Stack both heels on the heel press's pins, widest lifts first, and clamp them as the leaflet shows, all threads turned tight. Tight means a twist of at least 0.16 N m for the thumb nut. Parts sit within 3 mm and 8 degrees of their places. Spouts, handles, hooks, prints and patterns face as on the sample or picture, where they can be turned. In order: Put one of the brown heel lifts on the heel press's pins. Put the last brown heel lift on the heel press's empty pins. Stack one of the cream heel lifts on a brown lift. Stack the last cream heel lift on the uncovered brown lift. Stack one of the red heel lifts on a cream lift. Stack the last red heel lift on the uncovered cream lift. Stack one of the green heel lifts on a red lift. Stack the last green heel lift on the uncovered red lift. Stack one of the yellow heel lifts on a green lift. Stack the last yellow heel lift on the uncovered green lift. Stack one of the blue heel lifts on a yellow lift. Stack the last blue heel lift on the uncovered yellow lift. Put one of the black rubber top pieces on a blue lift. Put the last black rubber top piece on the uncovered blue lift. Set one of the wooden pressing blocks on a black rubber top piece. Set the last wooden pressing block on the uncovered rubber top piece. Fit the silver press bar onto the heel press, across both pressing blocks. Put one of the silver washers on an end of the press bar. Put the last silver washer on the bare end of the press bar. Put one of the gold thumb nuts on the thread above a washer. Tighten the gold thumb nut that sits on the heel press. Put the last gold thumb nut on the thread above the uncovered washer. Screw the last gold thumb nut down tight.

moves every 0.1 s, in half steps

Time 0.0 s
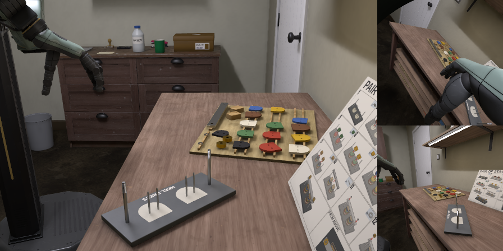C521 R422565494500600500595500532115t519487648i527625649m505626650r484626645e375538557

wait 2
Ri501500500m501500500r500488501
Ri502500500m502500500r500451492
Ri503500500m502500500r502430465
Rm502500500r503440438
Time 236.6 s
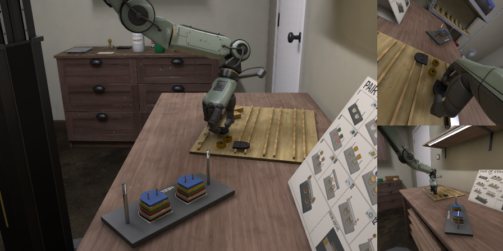C521 R528609518500600500441500419024t522526629i522585630m508554576r487550568e465520527

R497478495500498500500
R492474482500494500500
R485472466500488500500
R477472448500480500500
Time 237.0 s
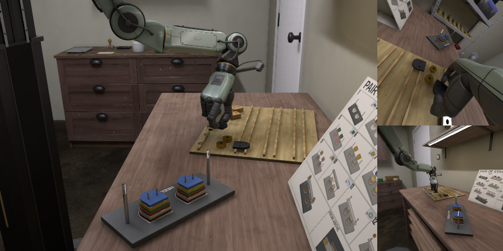C521 R525603513500600501447500415024t522526629i522585630m508554576r487552568e458524525

R468476430500474500500
R463478417498470499500
R461480410498468499500
R458484405497466500500
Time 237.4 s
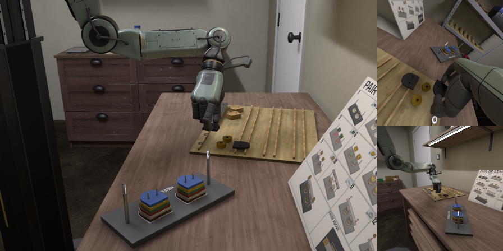C521 R517598495500600501468501405024t522526629i522585630m508554576r487552568e440532517

R458488402497464500500
R458490405498464499500
R458488405498466499500
R458488405497466500500
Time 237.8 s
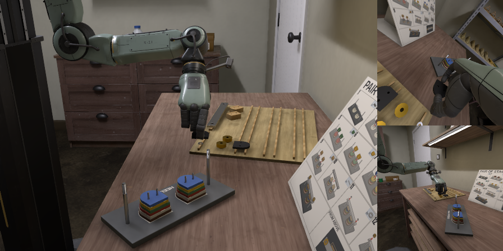C521 R508595473500600502495502400024t522526629i522585630m508554576r487552568e422536513

R458490402496464499500
R458490405496466499500
R460490409497468500500
R462492413498468499500
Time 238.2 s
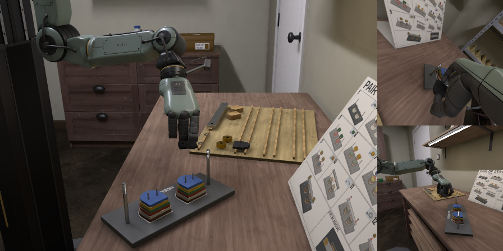C521 R500593453499600501521501402024t522526629i522585630m508554576r487552568e411537514

R463492415497468497500
R463492415496470499500
R463492415497470500500
R465492416498470499500
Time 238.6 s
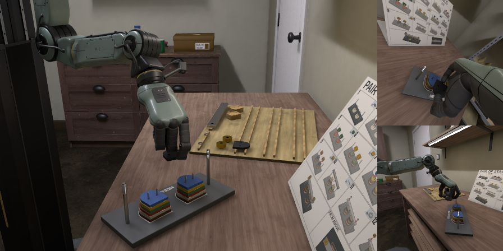C521 R492591434500600501544501410024t522526629i522585630m508554576r487552568e409537515

R466496414498470499500
R463500415497470500500
R465506422497472500500
R472512435497476500500
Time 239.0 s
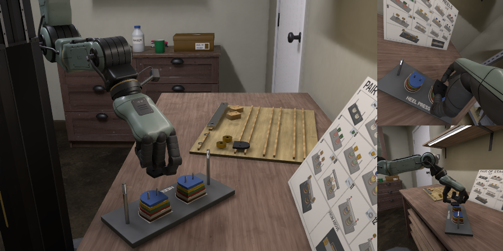C521 R484592416500600501562500422024t522526629i522585630m508554576r487552568e413537509

R480516453497484500500
R489518477500492500500
R497514492
R498508499
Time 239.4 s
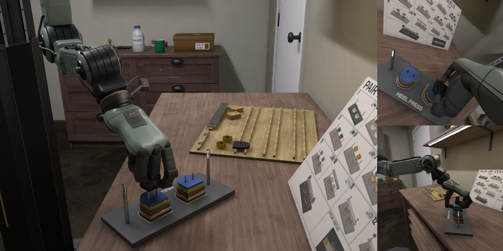C521 R482595411500600501567500426024t522526629i522585630m508554576r487552568e415536505

R500502500499500502500
R500502500
hold
hold
hold
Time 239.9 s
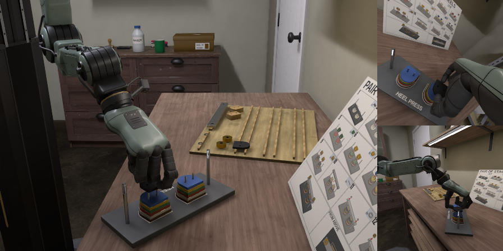C521 R482596411500600500567500426024t522526629i522585630m508554576r487552568e415536505

hold
R500504500
R500510500
R500512500
R500512500
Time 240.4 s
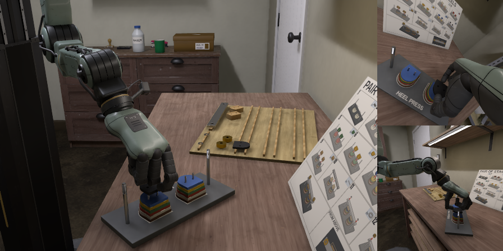C521 R482598411500600500567500426024t522526629i522585630m508554576r487552568e415536505

R500514500
R500516500
R500516500
R502514501
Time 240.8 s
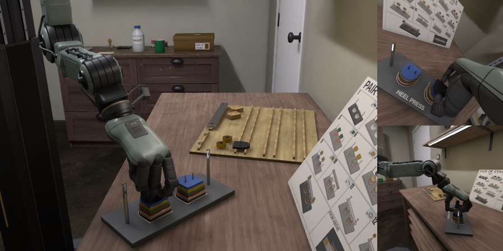C521 R482600411500600500567500426024t522527629i522585630m508554576r487552568e416536504

R500508503
R499502502
hold
hold
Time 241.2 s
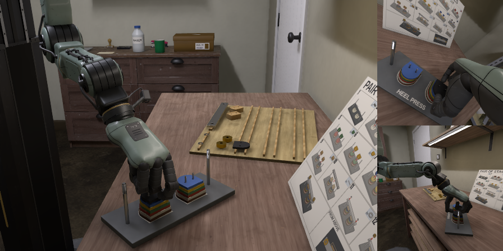C521 R482602411500600500567500426024t522527629i522585630m508554576r487552568e416536504

Rt500506498i501494498
R500498500t500502499i500498499
R500496500t500499500i500501500
hold
R500496500t500498500i500501500
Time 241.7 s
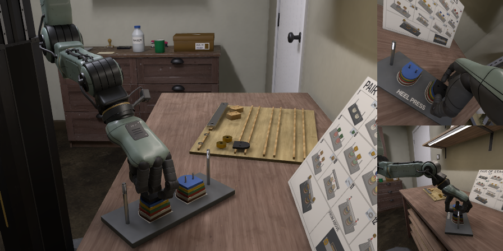C521 R482601411500600500567500426024t522526629i522586630m508554576r487552568e416536504

R500496500t500498500i500502500m500500501r500499501
R500494500t499495503i499505503m500499506r500498505
R500492500t495493509i498505507m500500507r500497508
R500488500t495491513i497510513m500500507r500497508
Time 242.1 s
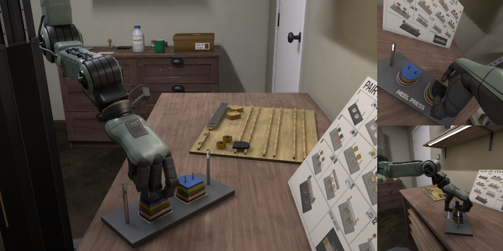C521 R482600411500600500567500426032t521521633i521591634m508553581r487550572e415536504

R500486500t499490515i499507515m500500507r500499506
R500486500t502492511i499509511m500499506r500500504
R500484500t503495506i500505506m500499505
R500478500t501498502
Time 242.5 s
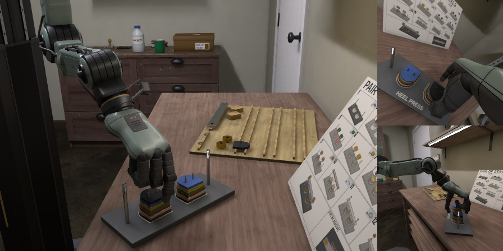C521 R482597411500600500567500426048t520510648i519602649m508552588r487549579e415536505

R502472501t502499501m500500501
R503464505500496500500
R506456508500492500500t499500500
R511456515500484500500
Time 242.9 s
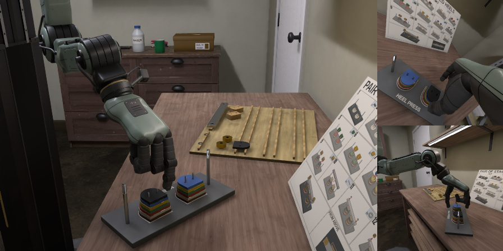C521 R483589412500600500569500428049t521509649i519603650m508552589r487549579e415536505

R517460523500478500500
R520466528500474500500
R522470530501472498500
R519478524501474498500
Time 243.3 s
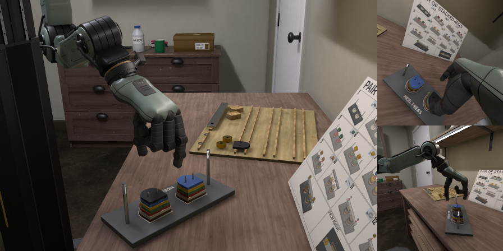C521 R487581418500600499582499442049t520510649i519603650m508552589r487549579e416536505

R515488519502480501500
R511498512502488501500
R505506507501494498500
R500508503
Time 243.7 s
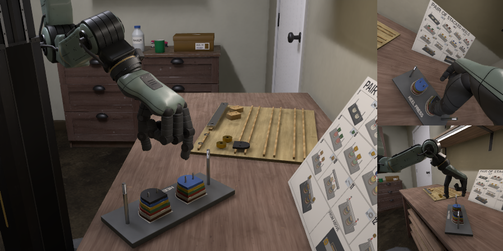C521 R489580421500600500587500452049t520510649i519603650m508552589r487549579e416536504

R500504500
R500502500500500500500
hold
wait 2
Rt500499500i501501500m500500501
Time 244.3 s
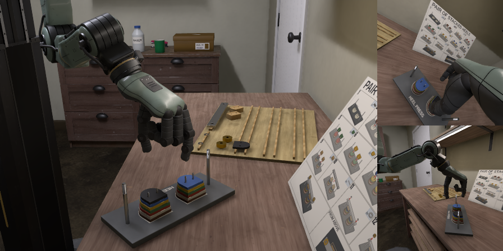C521 R489581421500600500588500452049t520510649i519603650m508552589r487549579e416536504

Rt500494501i503507501m499501514
Rt500486500i506515500m498514538
Rt500483499i508515500m499549555
Rt500484498i507514499m501563545
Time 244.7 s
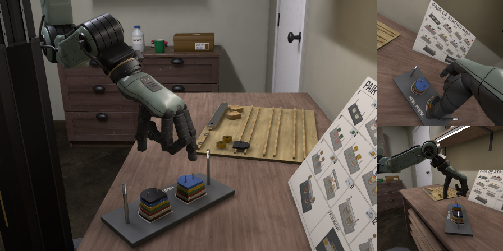C521 R489581421500600500588500452086t520495649i527619650m506580640r487549579e416536504

Ri505508499m502552520
Rt500495499i503505499m502528502
Rm501515499
hold
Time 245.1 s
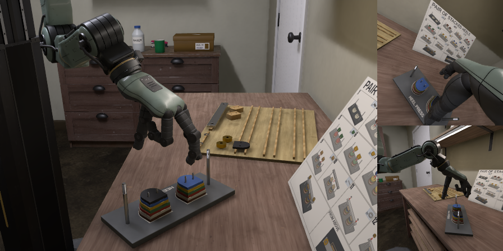C521 R489581421500600500588500452115t520487647i531626649m508623650r487549579e416536504

R500492500t500503501i500494501m500493500
R500480500t500507501i500491501m500488500
R505474507t500510501i500489500m500488500
R511476515t500511500i500490499m500491500
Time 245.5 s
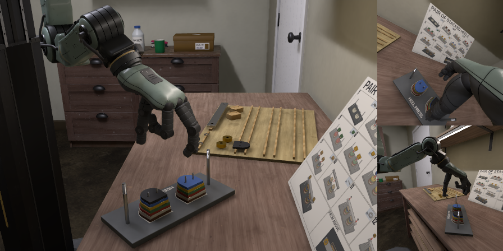C521 R490576422500600500588500452098t520496649i530614650m508613650r487549579e416536504

R522482530t500510500i500490500m500491500
R534490546t500510500i500490500m500490500
R545500561t500510500i500490500m500489500
R553510576t500511500i500489500m500490500
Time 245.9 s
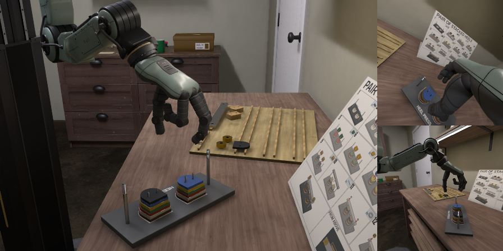C521 R498575433500600500587500452073t520508649i530601650m508600650r487549579e415536507

R559518584t500511500i500495500m500495500
R562520584t500504500i500495500m500497500
R561524582t500503500
R561526582t500499500i500499500
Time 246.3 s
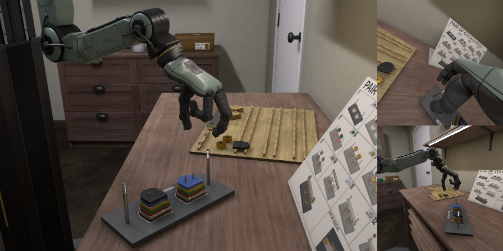C521 R512580452500600499587500452061t520515649i530595650m508595650r487549579e414537511

R561526582t500505500i500498500m500497500r500500499
R559526584t500502500i500499500m500499500r500500501
R558528583t500503500i500498500m500498500r500499500
R559530581501498498500t499500500i501500500m500501500r500500501
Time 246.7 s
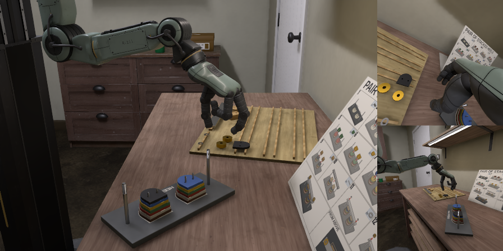C521 R525586471500600499588500452056t520518649i530594650m508594650r487548579e416537512

R559532578
R556534576i500501500
R548536566
R539538553
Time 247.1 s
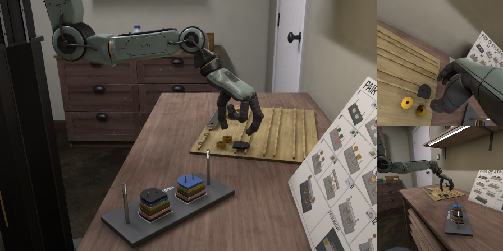C521 R537594487500600500588500452057t519518649i531595650m508595650r487549580e422536512

R525532535
R511524518
R505516507
R502508501
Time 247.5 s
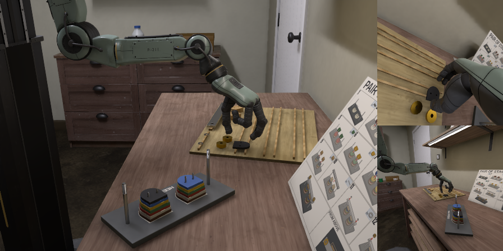C521 R539599491500600500588500452057t519518649i531595650m508595650r487549580e425536512

R500504500
hold
hold
R500500500
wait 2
R501510498
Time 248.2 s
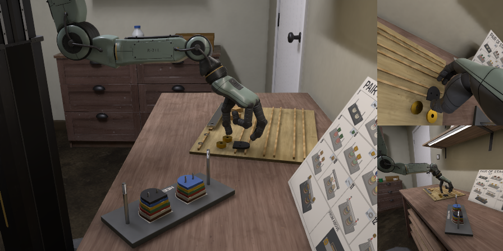C521 R539600491500600500588500452057t519518649i531595650m508595650r487549580e425536512

R501522498
R500528500
R500528500
R500524500
